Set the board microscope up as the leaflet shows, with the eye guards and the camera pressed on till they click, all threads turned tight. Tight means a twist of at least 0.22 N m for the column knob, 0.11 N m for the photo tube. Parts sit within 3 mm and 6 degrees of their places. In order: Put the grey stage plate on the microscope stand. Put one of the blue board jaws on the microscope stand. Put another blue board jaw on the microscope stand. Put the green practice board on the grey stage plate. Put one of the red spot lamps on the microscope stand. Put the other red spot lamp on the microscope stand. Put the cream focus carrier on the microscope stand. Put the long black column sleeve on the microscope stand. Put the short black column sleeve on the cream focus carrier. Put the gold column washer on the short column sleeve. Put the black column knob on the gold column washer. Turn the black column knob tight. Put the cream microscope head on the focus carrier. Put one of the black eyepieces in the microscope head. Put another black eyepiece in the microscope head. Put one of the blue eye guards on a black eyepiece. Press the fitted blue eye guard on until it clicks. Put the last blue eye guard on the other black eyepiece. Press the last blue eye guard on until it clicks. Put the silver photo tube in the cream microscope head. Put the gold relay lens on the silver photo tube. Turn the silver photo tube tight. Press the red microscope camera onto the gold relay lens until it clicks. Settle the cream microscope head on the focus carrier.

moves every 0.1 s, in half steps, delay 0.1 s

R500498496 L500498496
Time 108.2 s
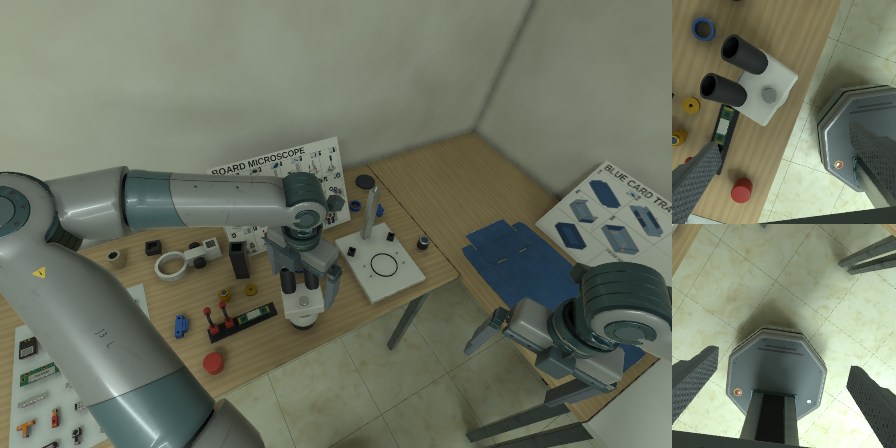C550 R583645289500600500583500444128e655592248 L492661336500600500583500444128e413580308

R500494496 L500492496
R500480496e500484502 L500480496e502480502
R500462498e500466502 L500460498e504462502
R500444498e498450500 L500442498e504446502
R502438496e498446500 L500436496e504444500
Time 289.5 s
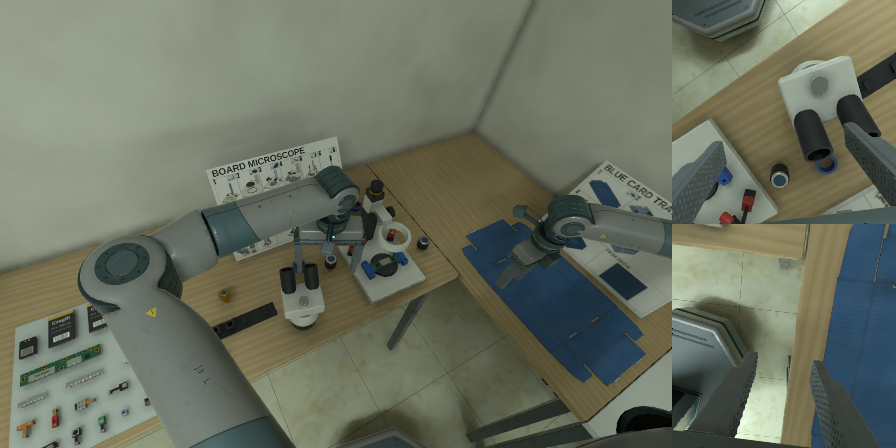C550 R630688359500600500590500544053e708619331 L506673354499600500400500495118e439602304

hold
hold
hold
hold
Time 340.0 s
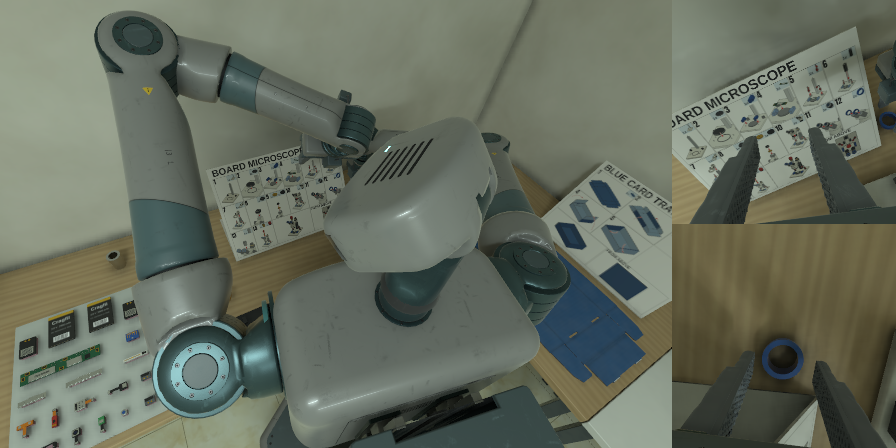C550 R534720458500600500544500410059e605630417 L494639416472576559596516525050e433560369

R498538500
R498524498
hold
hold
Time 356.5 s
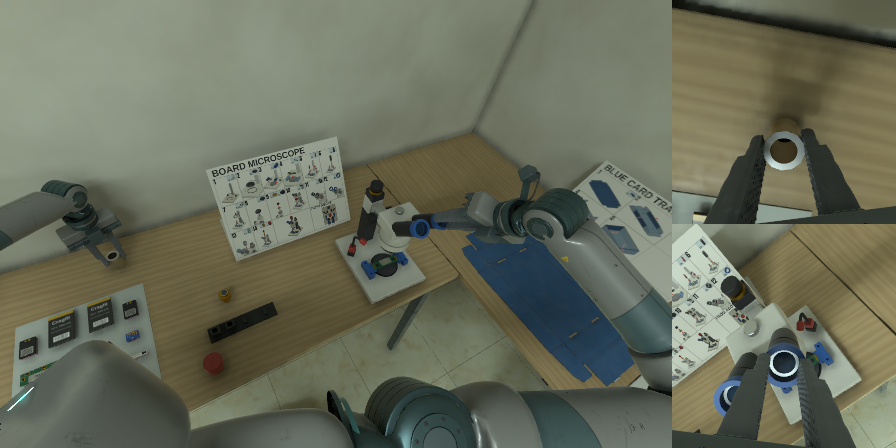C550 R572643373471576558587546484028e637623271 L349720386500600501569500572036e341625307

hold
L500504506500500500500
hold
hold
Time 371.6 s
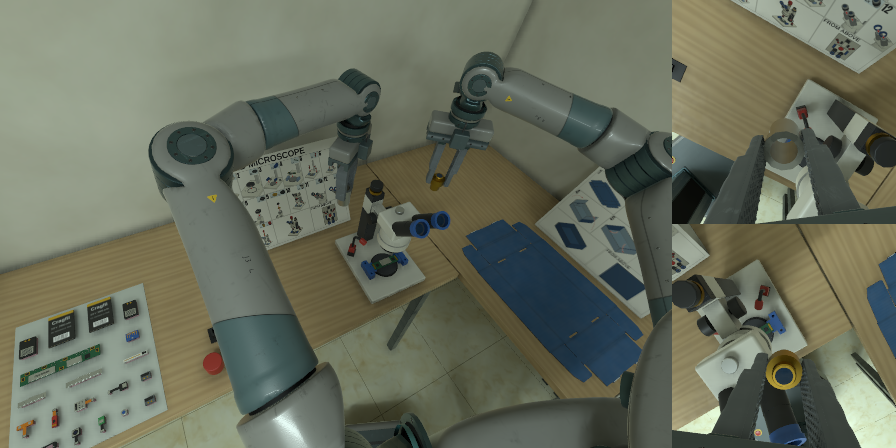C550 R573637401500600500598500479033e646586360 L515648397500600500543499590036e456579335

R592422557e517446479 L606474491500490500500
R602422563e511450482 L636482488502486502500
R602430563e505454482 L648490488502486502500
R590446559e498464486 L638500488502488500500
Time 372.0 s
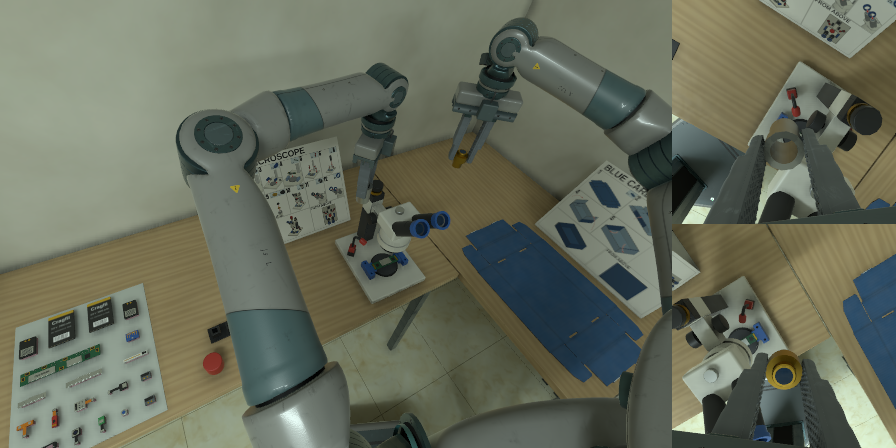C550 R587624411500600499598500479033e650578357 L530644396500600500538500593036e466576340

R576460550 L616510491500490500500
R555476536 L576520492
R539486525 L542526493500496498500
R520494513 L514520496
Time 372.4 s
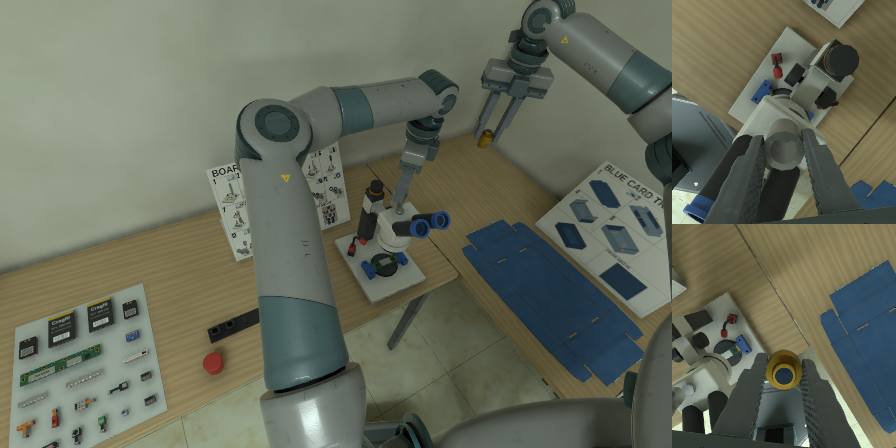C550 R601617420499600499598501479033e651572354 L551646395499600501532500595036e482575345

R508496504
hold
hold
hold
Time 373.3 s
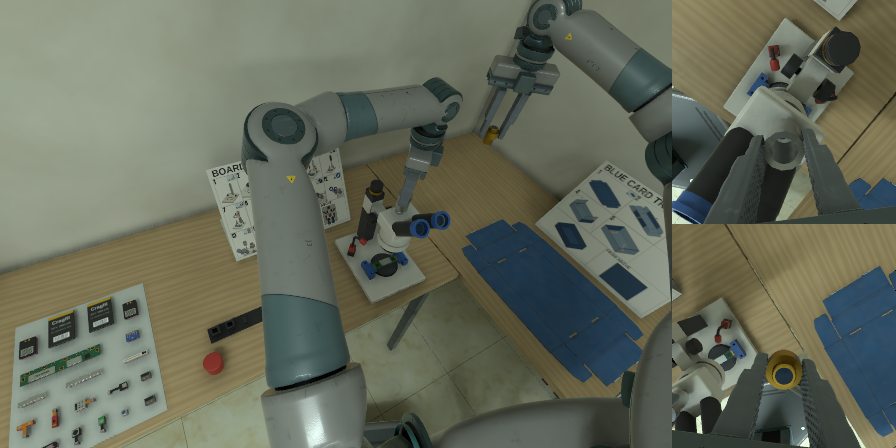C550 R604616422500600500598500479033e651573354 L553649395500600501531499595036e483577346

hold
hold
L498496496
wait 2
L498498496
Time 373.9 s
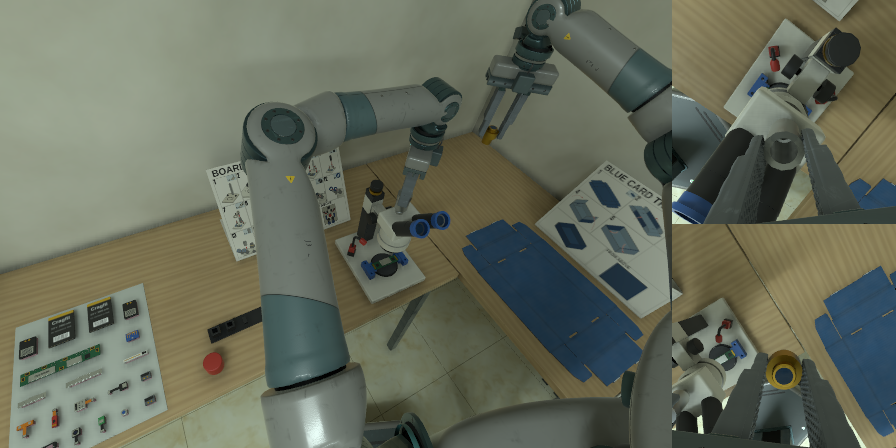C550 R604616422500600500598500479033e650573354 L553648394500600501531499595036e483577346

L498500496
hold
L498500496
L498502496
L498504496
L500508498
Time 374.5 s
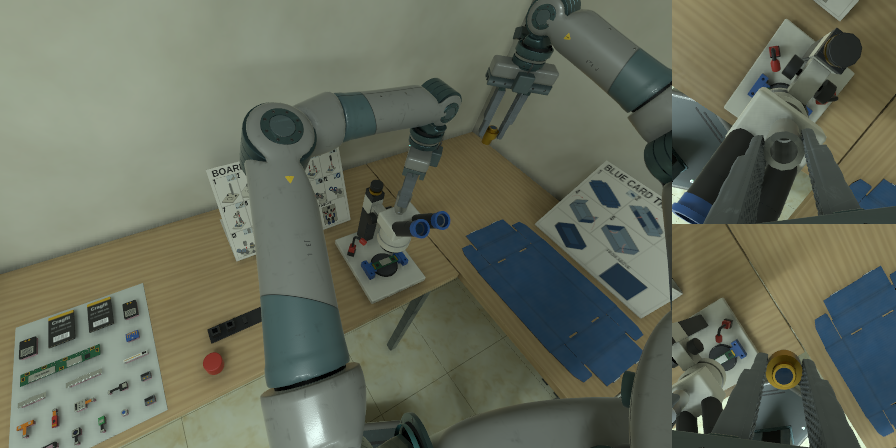C550 R604616422500600500598500479033e650573354 L553649394500600501531499595036e482577346

L500510498
L500510498
hold
hold
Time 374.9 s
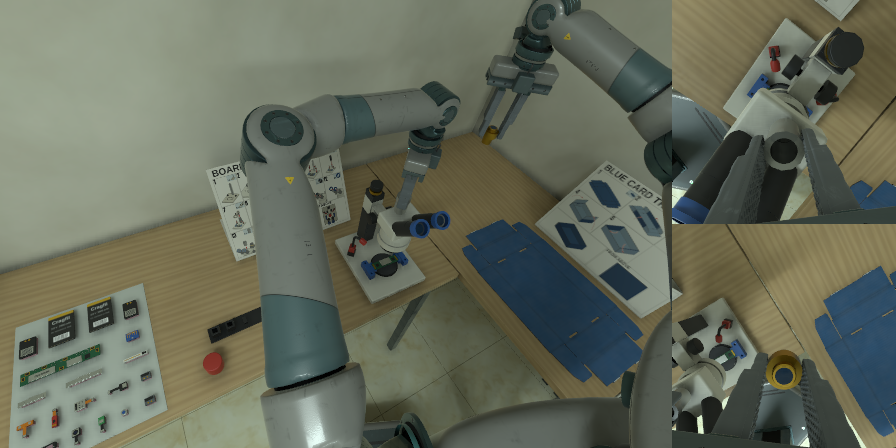C550 R604616422500600500598500479033e650573354 L553651394500600501531499595036e482578346

hold
L498498496502500500500
hold
hold
L498498498502548500500e502510504
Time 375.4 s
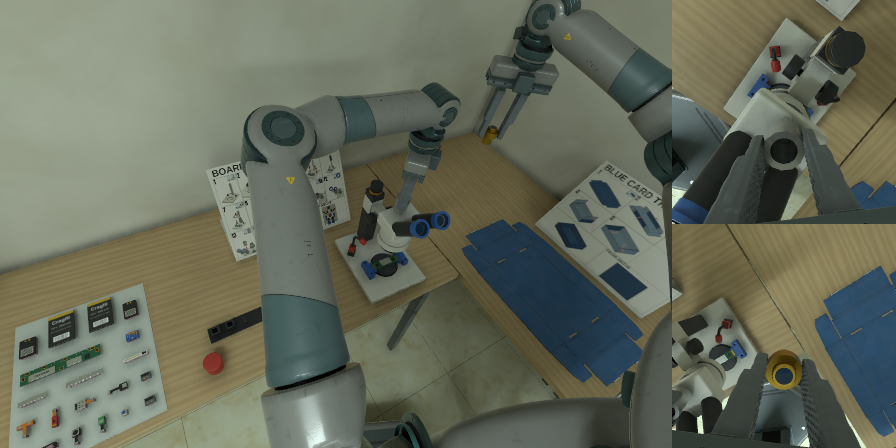C550 R604616422500600500598500479033e650573354 L553651394499600500531500595036e483578346

L498498498502598500500
L498498498502634500500e496526508
L498498498502646500500
L500498498500646500500
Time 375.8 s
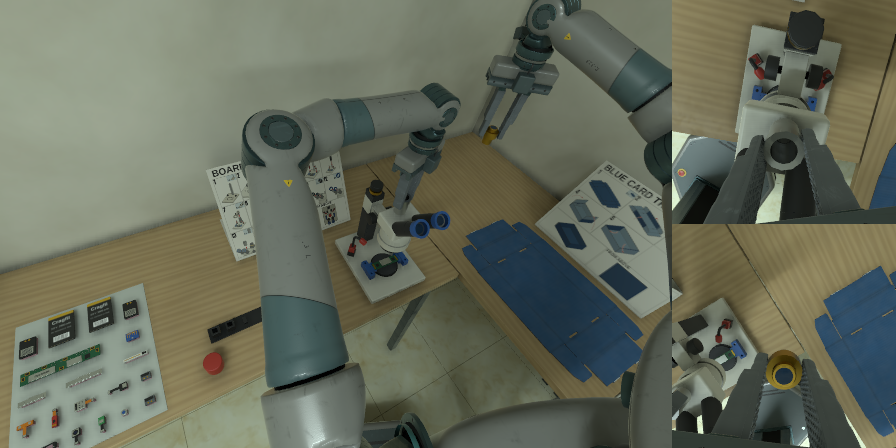C550 R604616422500600500598500479033e650573354 L553651394499600501576500565036e482580347

R498498496 L500498498500644500500e500526508
L500498498500642500500
L500498498502642500500
L500498496500644500500
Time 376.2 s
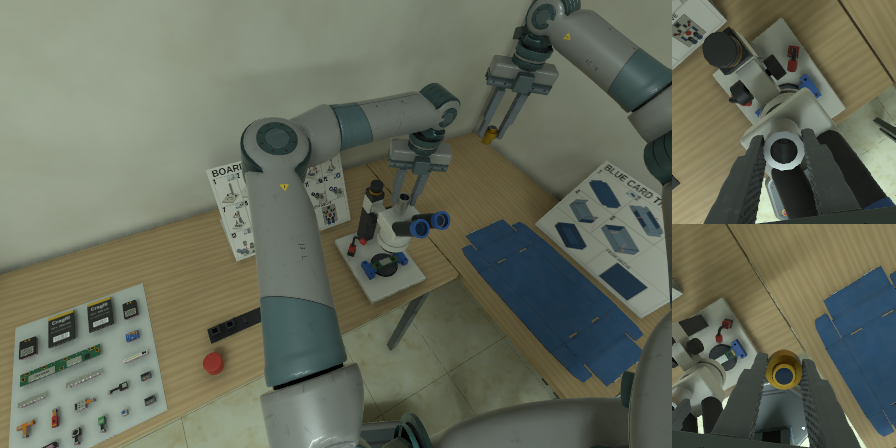C550 R603616422500600500598500479033e650573354 L553651394499600501599501486036e481584348

L500498498500644500500e500524506
L500498496500642500500
L500498496500642500500
L500498496500642500500e502520506
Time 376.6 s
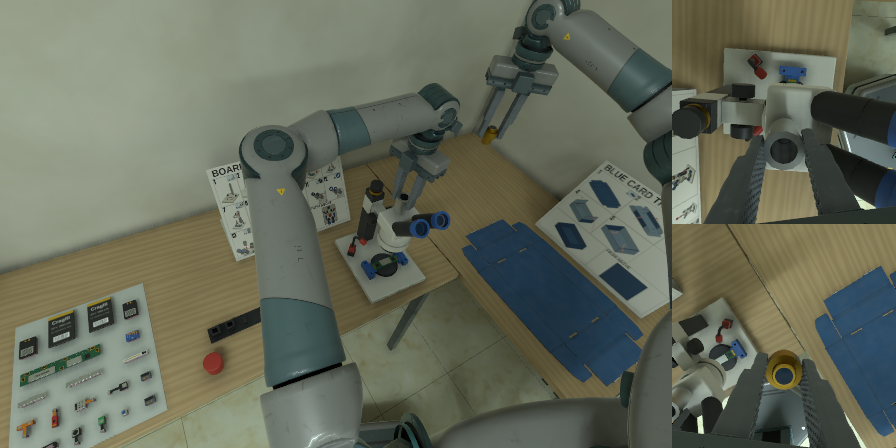C550 R603616422500600500598500479033e650573354 L553651394500600501555501417036e481588348

L500498496500642500500
L500498496500642500500
L500498496500642502500e506520506
L500498496500642502500
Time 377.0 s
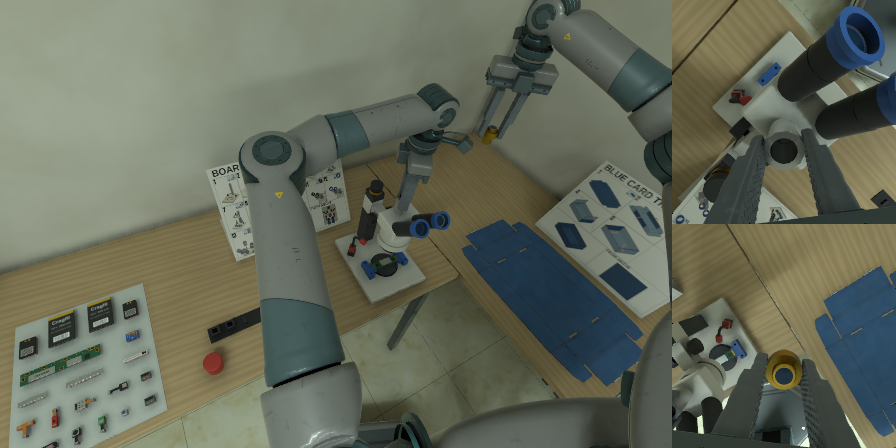C550 R603616422500600500598500479033e650572354 L553651394500600501475501403036e480591349

L500498496500642502500
L500498496500642502500e508516506
L500498496500644502500
L498498496500644502500
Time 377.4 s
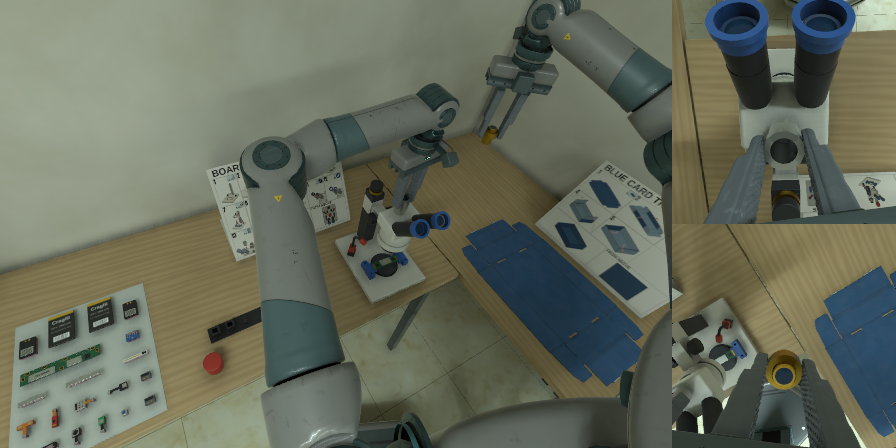C550 R603616422500600500598500479033e650573354 L553651394500600501412500453036e480594350

L498498498500642502500e506512504
L498498498500642502500
L498498498500642502500
L500498496500636502500e508510504
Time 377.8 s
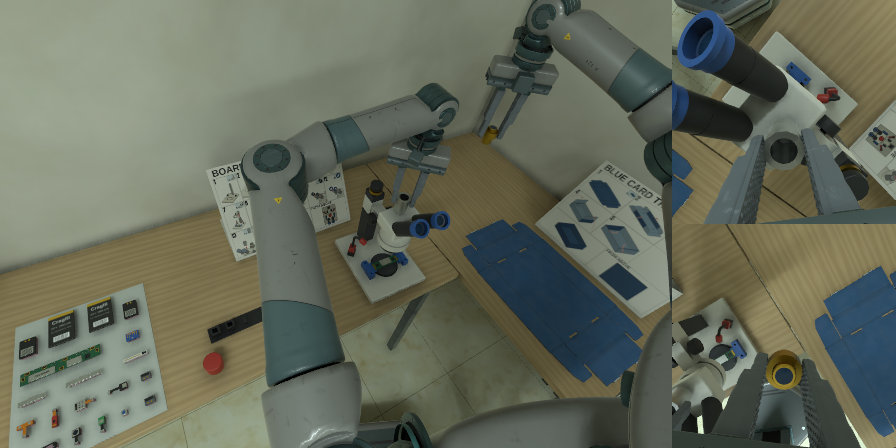C550 R603616422500600500598500479033e650573354 L553651394500600500406500535036e481596350

L498498496502596502500
hold
hold
L498498498500504500500
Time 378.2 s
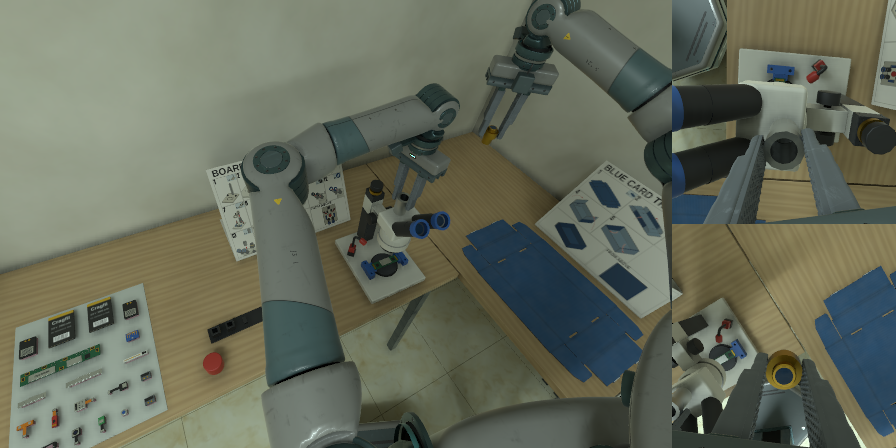C550 R603616422500600500598500479033e650572354 L553651394500600501436499577036e481597350

hold
hold
hold
L500498496500500500510
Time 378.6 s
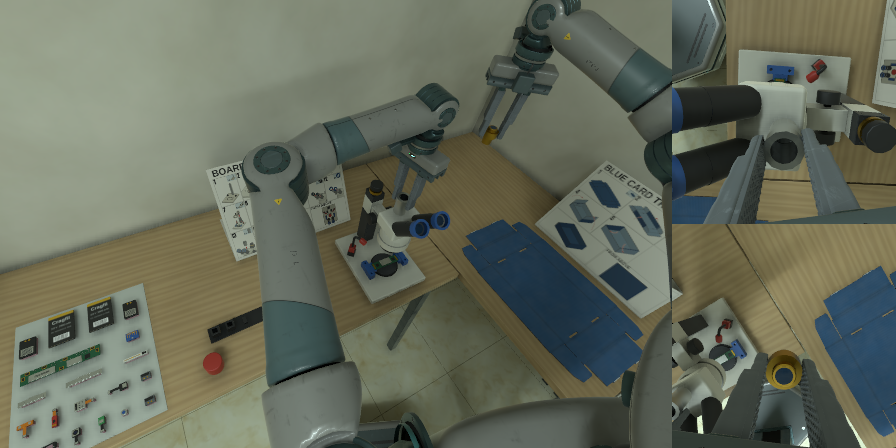C550 R604616422500600500598500479033e650572354 L553651394500600500437500578036e481597350

L500498496502500500508
hold
L498498498
L498498498500476500500e504480498
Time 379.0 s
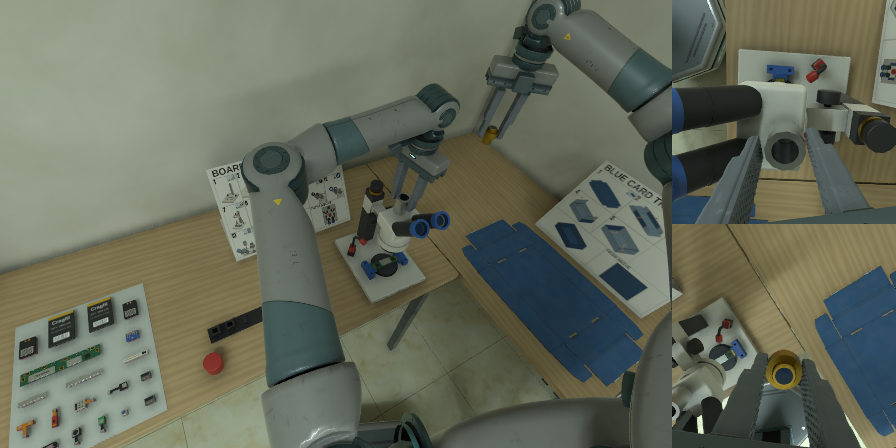C550 R603616422500600500598500479033e650572354 L553651394500600501437499578044e481597350

L498498498500430500500e504470496
L498498498500388500500
L500498496500366500500e504478496
L500498498502360498500
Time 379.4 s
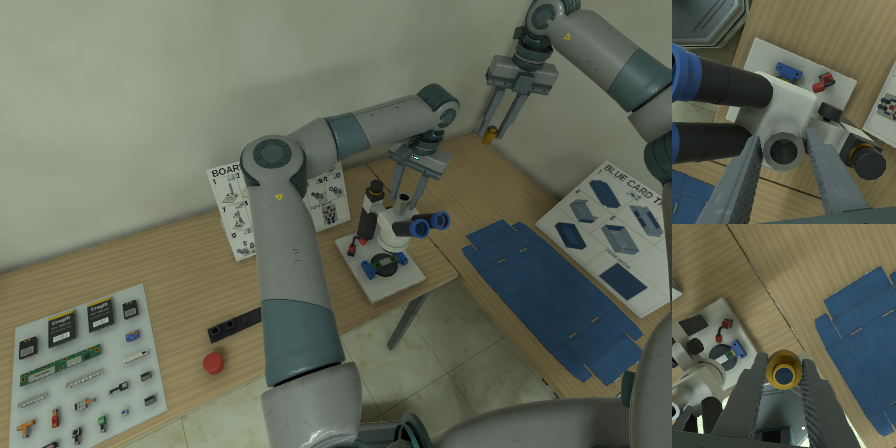C550 R603616422500600500598500479033e650573354 L553652394500600500407499536044e481592349

L500498498502358498500
L498498498502358498500e506486500
L498498496500356500500
L500496496500356500500e508482498
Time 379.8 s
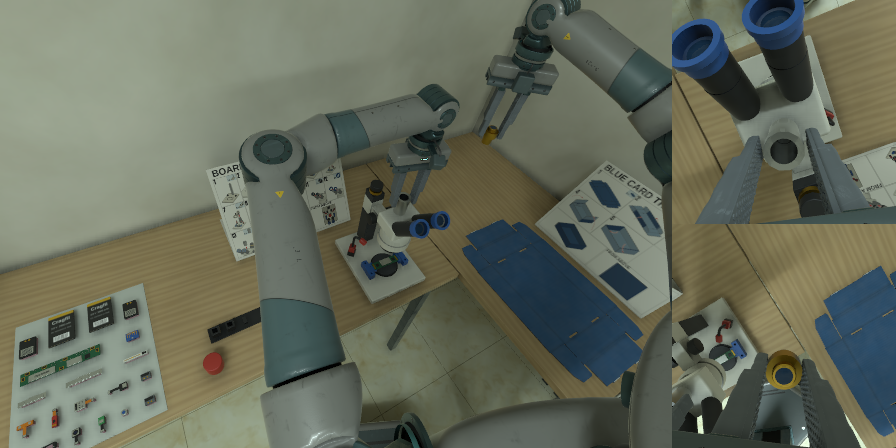C550 R603616422500600500598500479033e650573354 L553652394500600501407500464044e480590349

L500498496500356498500
L500498498502358498500e506484498
L498498498500362498500
L498498498500366500500
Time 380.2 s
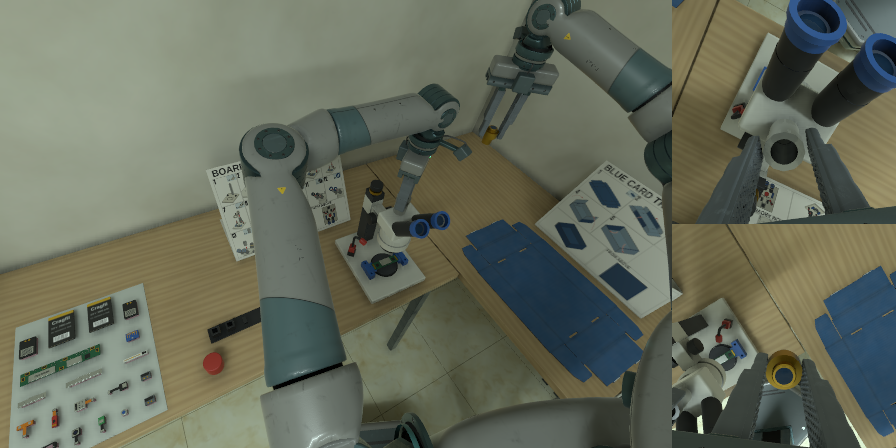C550 R604616422500600500598500479033e650572354 L553652394500600501465501406044e481587348

L500498498500364500500
L500498496500362500500
L500498496502358498500
L498498496502358498500e506484498
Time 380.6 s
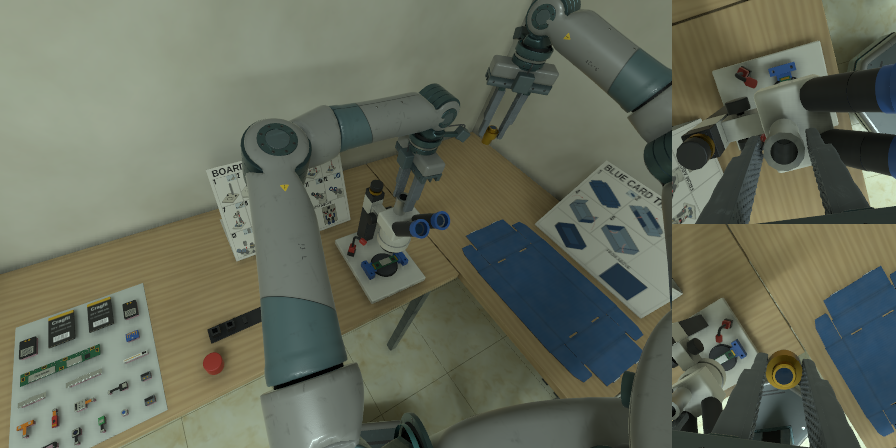C550 R603616422500600500598500479033e650573354 L553652394499600501543501410044e481584348

L498498496500358498500
L498498498500358498500e510478496
L500496498500356498500
L500498498500354500500
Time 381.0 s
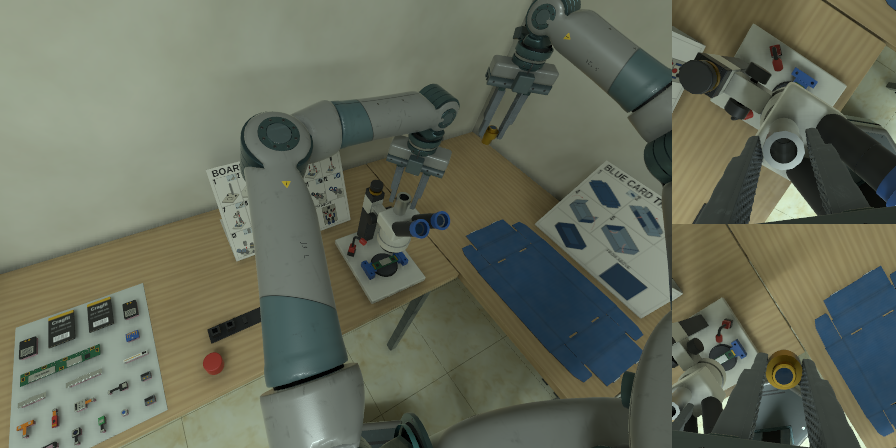C550 R603616422500600500598500479033e650573354 L553652394500600501596500472044e481581347

L500498496500350500500e512474494
L498498498502350500500
L498498496502350498500e514470494
L500498496502350498500
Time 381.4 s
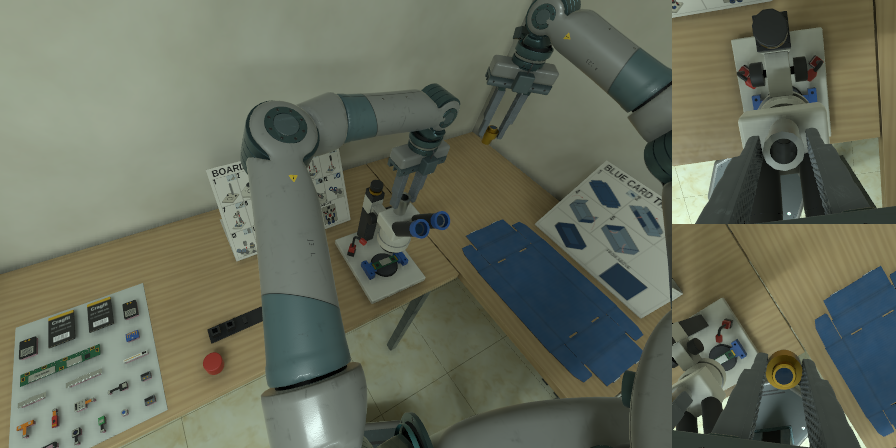C550 R603616422500600500598500479033e650572354 L553652394499600501583500556044e483576345

L500498496500350498500e516472492
L500496498500350498500e526460487
L498498498500372498500
L498496498502418500500
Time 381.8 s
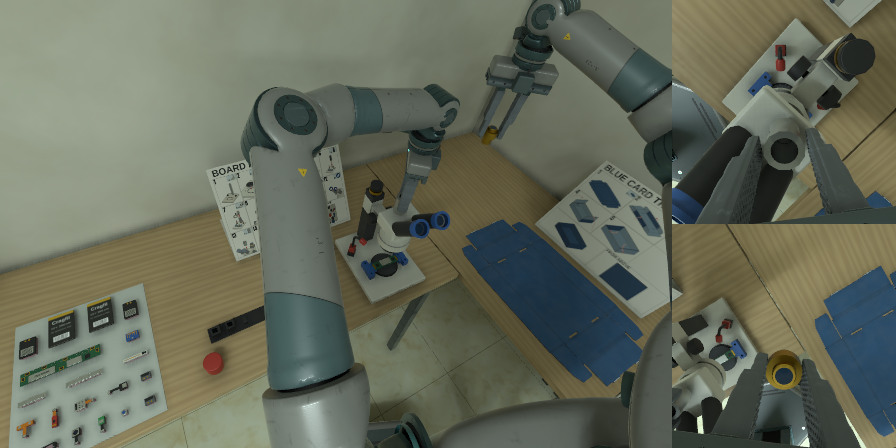C550 R603616422500600500598500479033e650573354 L553652394500600500510500600044e485570343

L498498496502462500488
hold
hold
hold
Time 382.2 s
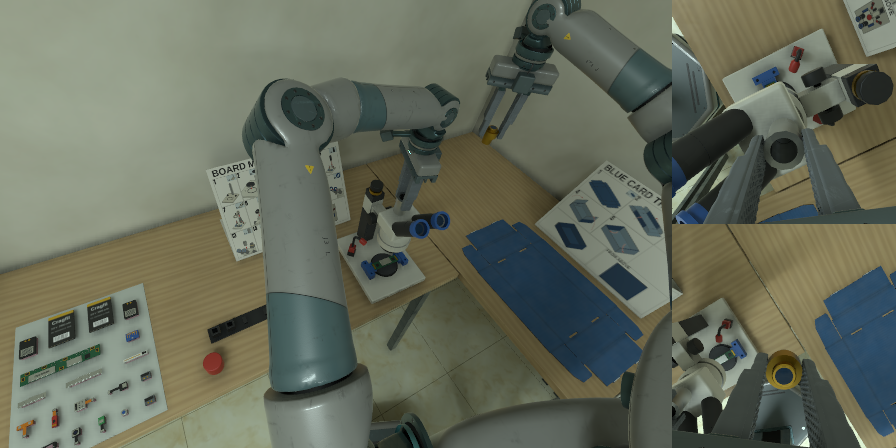C550 R604616423500600500598500479033e650573354 L553651394500600501484499599037e487566342

L498498498500522500494
L498498498500566500500e496520510
L500500498500606500500
L500500498500630500500
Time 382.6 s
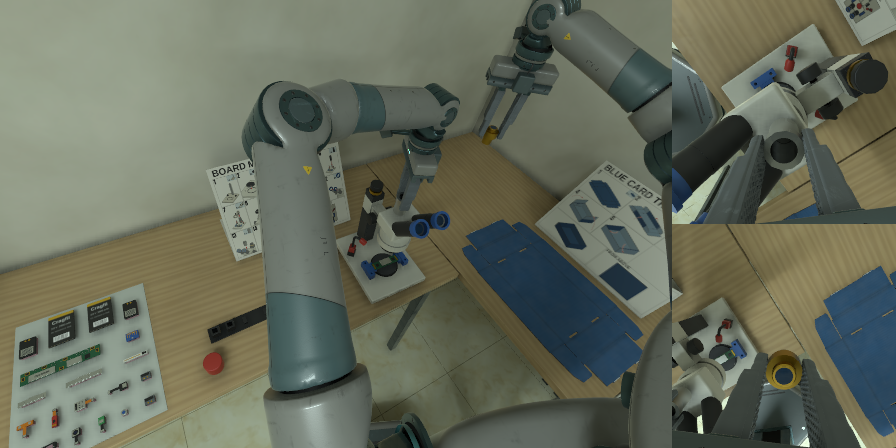C550 R604616422500600500598500479033e650573354 L553651394500600501505499600037e486567342

L498500498500638500500e490538514
L498500498500640500500
L498500498500640500500
L498500498500640500500e492538514
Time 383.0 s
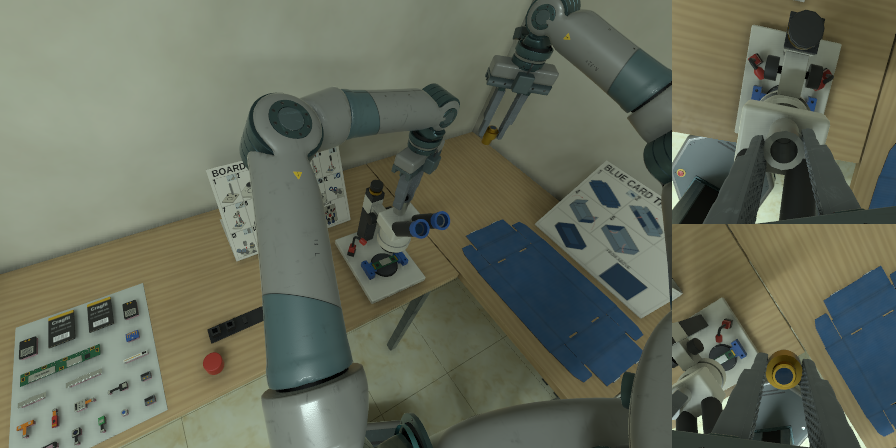C550 R603616422500600500598500479033e650573355 L553651394500600501576500565036e484572344

L500500498500642500500
L500500498500642502500
L500500498500642502500e498532510
L500500498500640502500
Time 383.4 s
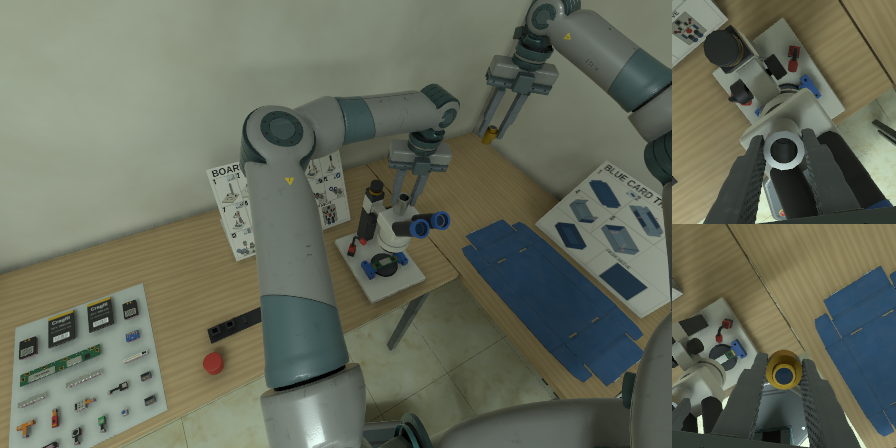C550 R603616422500600500598500479033e650572354 L553652394500600501599500488036e482578346

L500500498500640502500
L500500498500640502500e500528508
L500500498500642502500
L500500498500642502500
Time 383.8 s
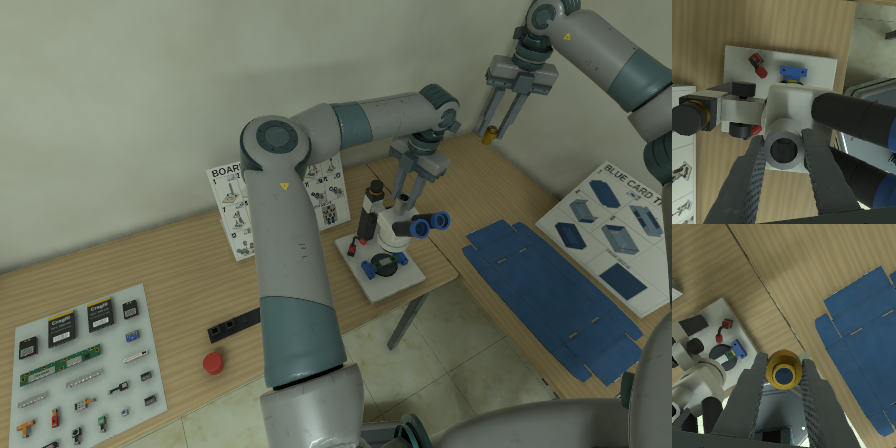C550 R603616422500600500598500479033e650573354 L553652394500600501558501419036e481583347

L500500498500642502500e502526508
L500500498500640502500
L500500496500640502500e500518504
L500500496500640502500
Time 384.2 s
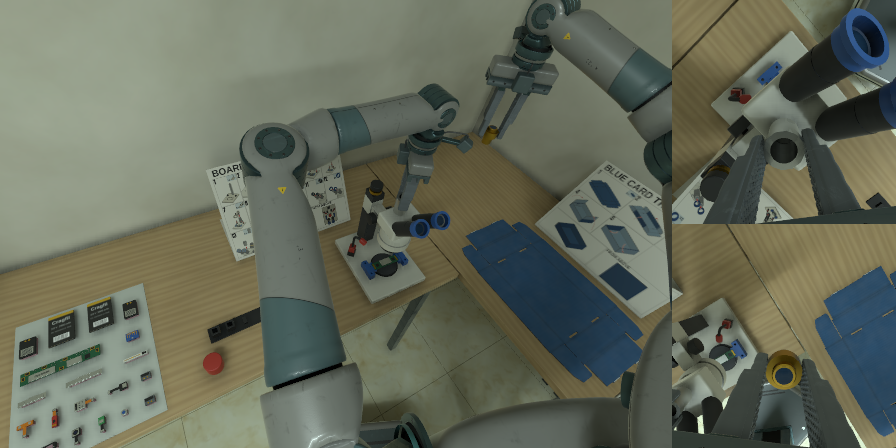C550 R603616422500600500598500479033e650573354 L553652394500600501479501402037e481586348

L500500496500642502500
L500498496500642502500e504522506
L500500496500642500500
L500500496500642500500e502514504
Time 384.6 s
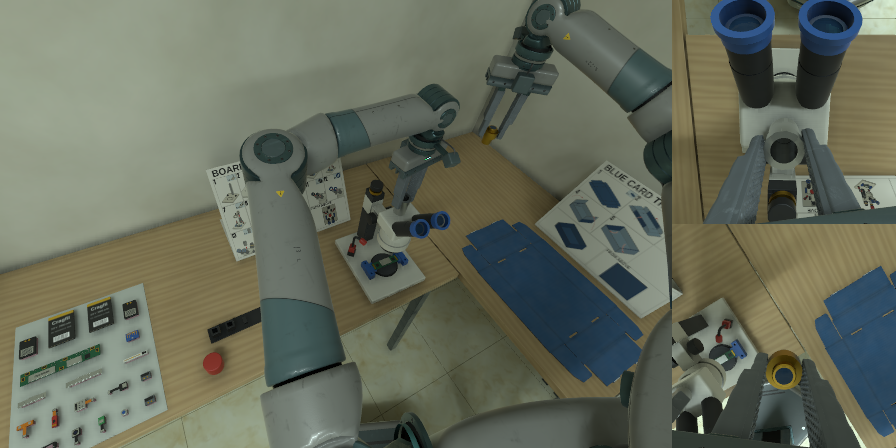C550 R603616423500600500598500479033e650573354 L553652394500600501414500449037e481590349

L500500496500642502500
L500500496500642502500
L500500496500640502500
L498500496500640502500e506518506
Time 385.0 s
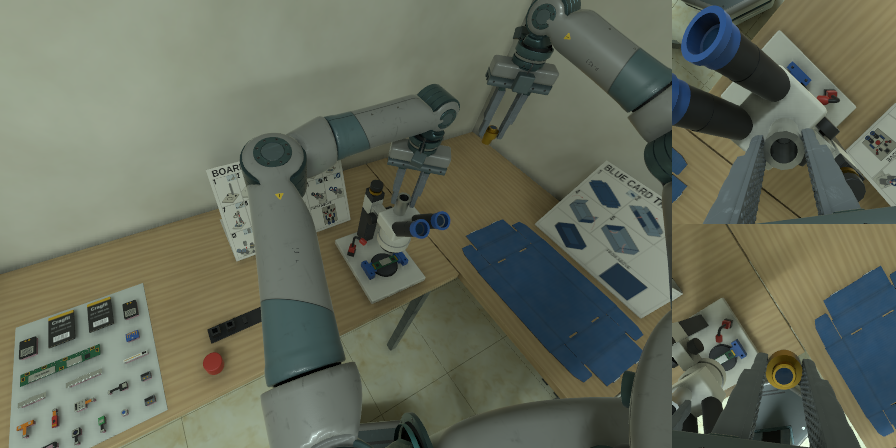C550 R603616422500600500598500479033e650572354 L553652394500600501405499530036e480592349

L498500496500620500500
L498498496500578500500
hold
hold
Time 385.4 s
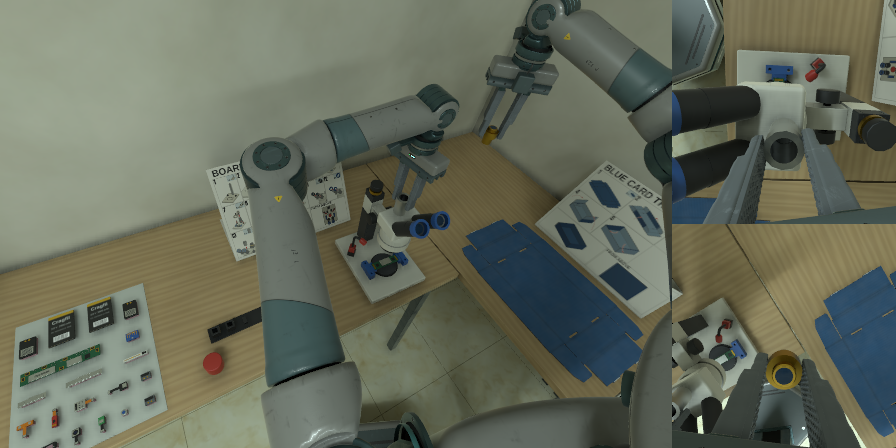C550 R604616423500600500598500479033e650573354 L553652394500600501440499580036e480594350

hold
hold
L500498496500500500510
L500498496500500500507
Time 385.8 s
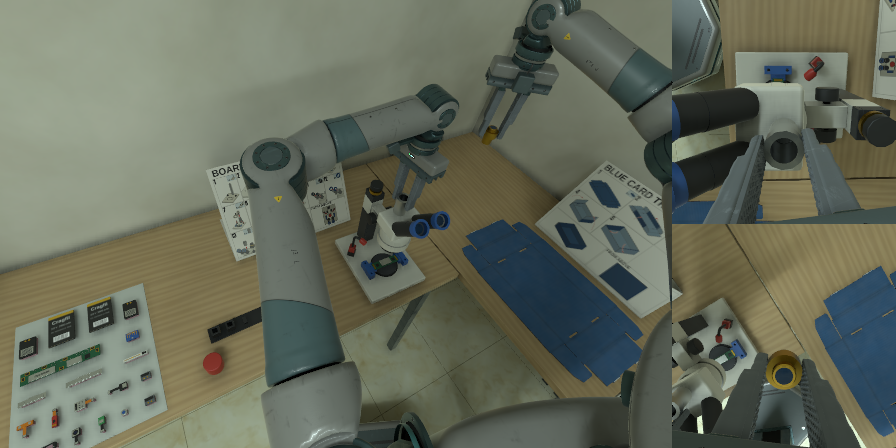C550 R603616422500600500598500479033e650572354 L553652394500600501442499582047e480595350

L500498498500494500500
L498498498500456500500
L498500498500412500500e504492500
L498498498502378500500
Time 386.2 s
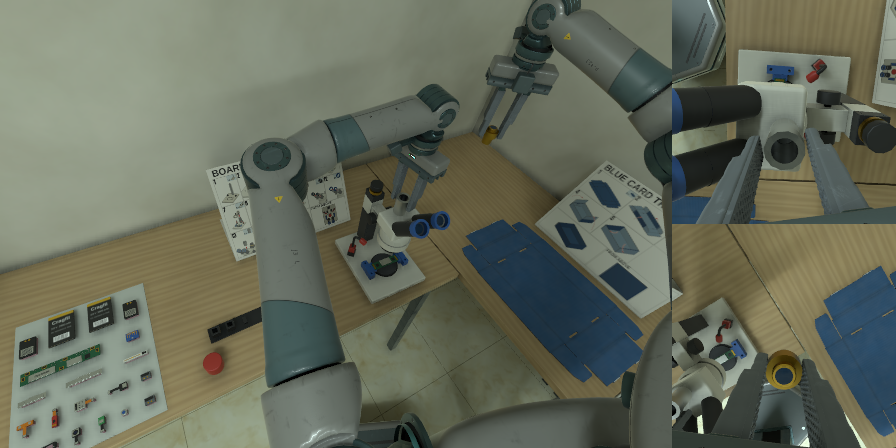C550 R603616422500600500598500479033e650572354 L553652394500600500432500573044e481595350

L498498498502362500500
L500496496502358498500e502488498
L500498496500356498500
L500498498500358498500
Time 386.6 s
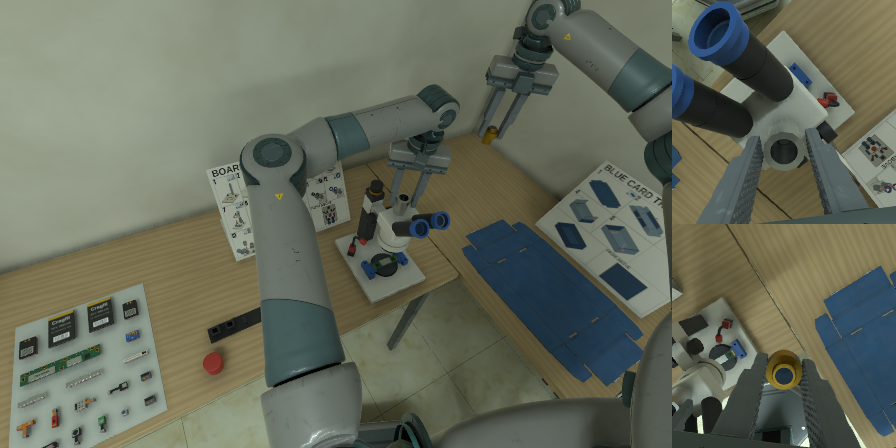C550 R603616422500600500598500479033e650572354 L553652394500600501400500503044e480592349

L500498498500358500500e506486498
L500498498500358500500
L500498498502356500500e508480498
L498498496502356500500
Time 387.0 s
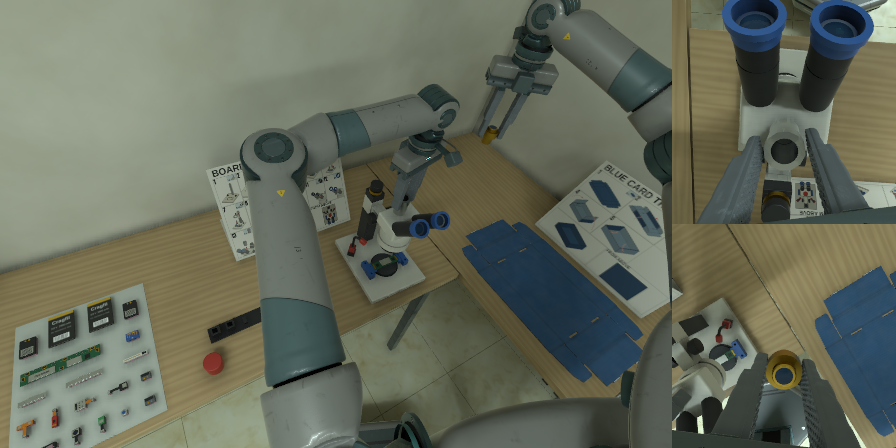C550 R603616422500600500598500479033e650572354 L553652394500600500431500428044e481589349

L498498496502356498500e502482496
L498496496500356498500
L498498498500356498500
L500498498500358498500e510482498
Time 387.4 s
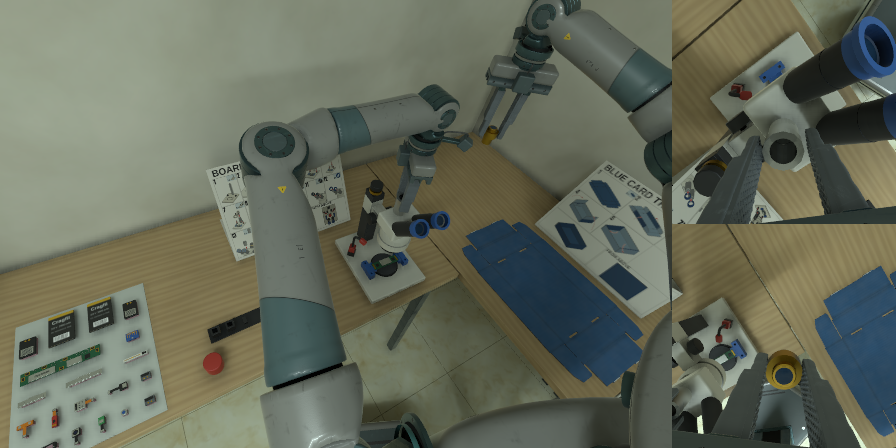C550 R603616422500600500598500479033e650573354 L553652394500600501520501402044e481585348

L500498498500358500500
L500496498500358500500
L500498496500356498500e510480498
L498498496502356498500
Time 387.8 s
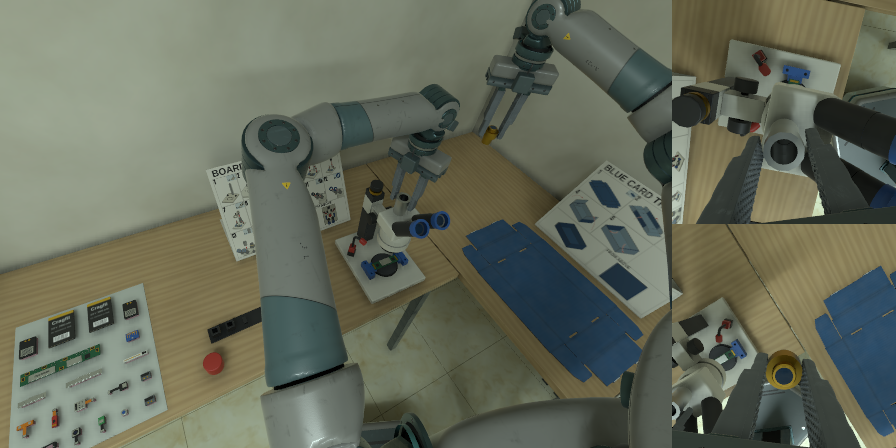C550 R603616422500600500598500479033e650573354 L553652394500600500586501449044e482581347

L498498496502354498500e508474494
L498498496500352498500
L500498498500350498500e514474494
L500498498500350498500
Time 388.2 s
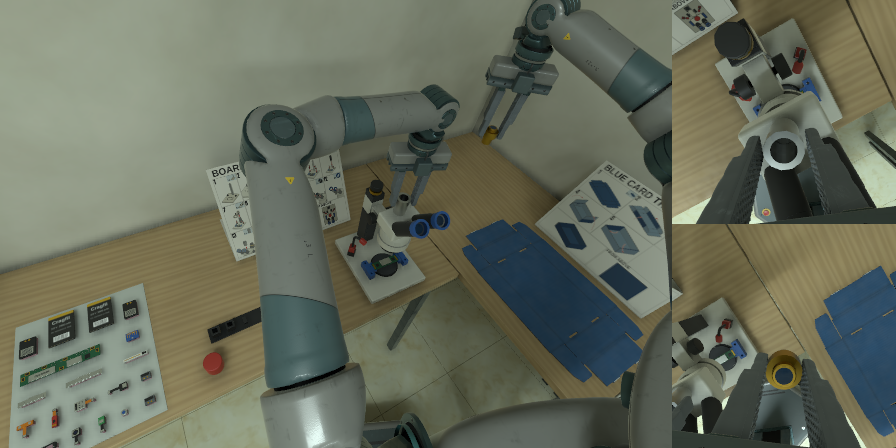C550 R603616422500600500598500479033e650573354 L553652394500600501594500533044e483576345

L500498498500350500500
L498498496500350500500e518472493
L500498498502350500500
L498498498502358500500e520466489
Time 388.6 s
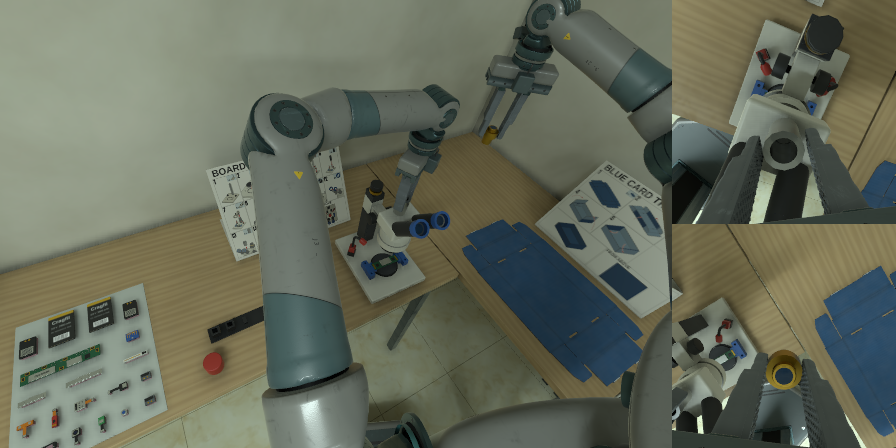C550 R603616422500600500598500479033e650573354 L553652394499600500545500589044e484572344

L500498496502400498500
L498498496500446498489
hold
L498498498
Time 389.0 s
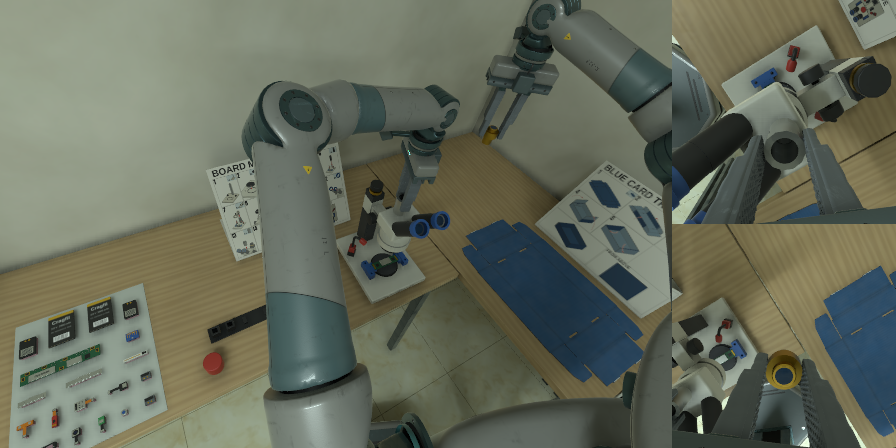C550 R604616422500600500598500479033e650573354 L553652394500600501491499600036e486567343

hold
L500498498500508500500
L500498498500550500494
L500498498500598500500e492530512
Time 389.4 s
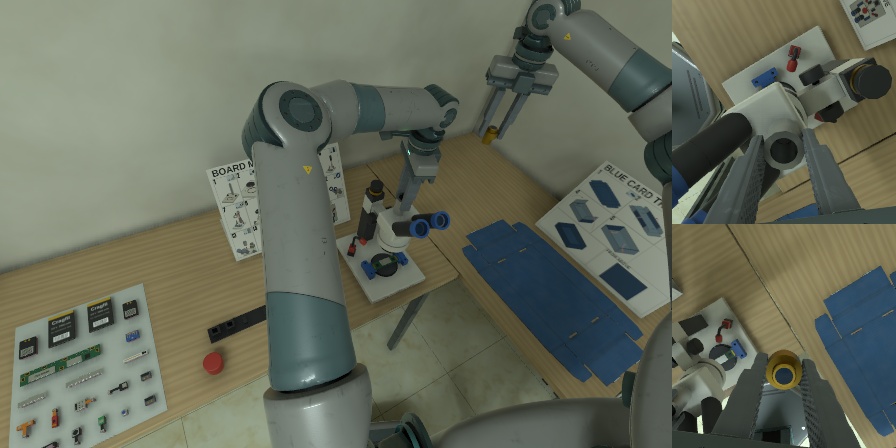C550 R603616422500600500598500479033e650573354 L553652394500600500493500600037e486567343

L498498498500632500500
L498498498500644500500
L498498498500648500500e488540512
L498498498500650500500
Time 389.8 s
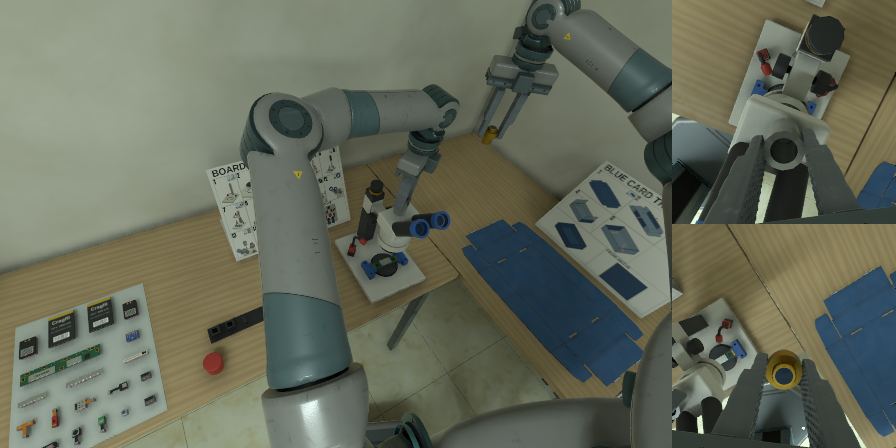C550 R603616422500600500598500479033e650572355 L553652394500600501562500578037e484572344

L500498498500650500500e494534510
L500498498500650500500
L500498498500648500500
L500498498500646500500e496532510
